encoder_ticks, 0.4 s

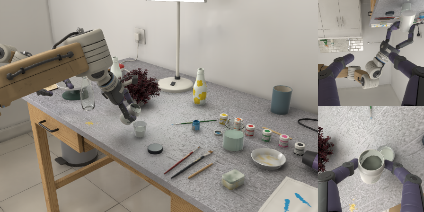R joints 104 11 -106 79 -63 -21 -70, 593 -127 89, 59 2 -81, -55 -72 -42, 40, tips 0 -28 145, 0 28 145. L joints 63 46 -66 102 -30 26 -29, 432 53 163, 8 -97 -21, 100 9 0, 64, tips 0 41 146, 0 -40 147. Torso joints 376. Camera -81 -949 589, 63 65 -42, 71 -70 -1
3233,2171,837,2943,1331,1814,1251,40,0,-28,145,0,28,145,2766,2576,1295,3205,1709,2339,1713,64,0,41,146,0,-40,147,376

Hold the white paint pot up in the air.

3233,2172,838,2943,1331,1814,1251,25,0,-3,136,0,-8,130,2766,2575,1295,3205,1709,2339,1713,65,0,41,146,0,-40,147,376
